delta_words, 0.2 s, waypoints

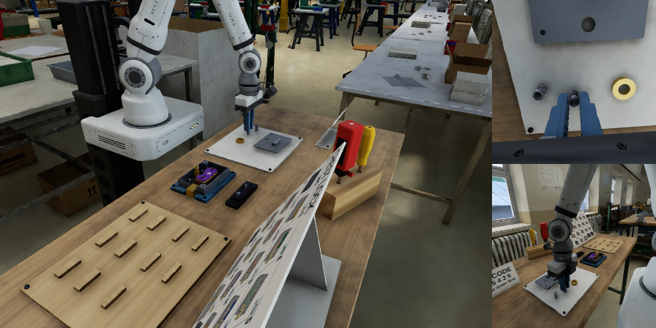R 21 458 1010, 1 100 0, -49 0 -87, 12. Base. Camera 490, 1 52 86, 100 -2 0

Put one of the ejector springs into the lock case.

R left 1 close 4
